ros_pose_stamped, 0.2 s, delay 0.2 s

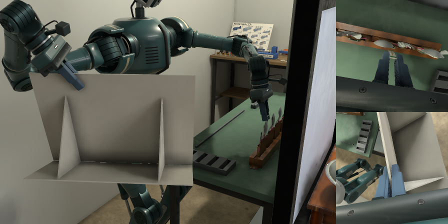R 259 -557 392, 37 46 -81, 48 -84 -26, 3. L 546 105 142, 25 -1 -97, -2 -100 0, 11. Base. Camera 914 -1136 623, -52 78 -34, 84 55 -1
right_pose: {position: {x: 0.2589, y: -0.5570, z: 0.3920}, orientation: {x: -0.929, y: -0.206, z: -0.240, w: 0.193}}
right_gripper: {position: 0.0029}
left_pose: {position: {x: 0.5459, y: 0.1049, z: 0.1420}, orientation: {x: 0.992, y: -0.011, z: 0.126, w: 0.001}}
left_gripper: {position: 0.0114}
base: {forward: 0.0000, left: 0.0000, turn_left: 0.000}

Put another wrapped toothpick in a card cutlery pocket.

right_pose: {position: {x: 0.2587, y: -0.5567, z: 0.3932}, orientation: {x: -0.928, y: -0.206, z: -0.243, w: 0.194}}
right_gripper: {position: 0.0000}
left_pose: {position: {x: 0.5451, y: 0.1063, z: 0.1411}, orientation: {x: 0.992, y: -0.011, z: 0.127, w: 0.002}}
left_gripper: {position: 0.0086}
base: {forward: 0.0000, left: 0.0002, turn_left: 0.000}
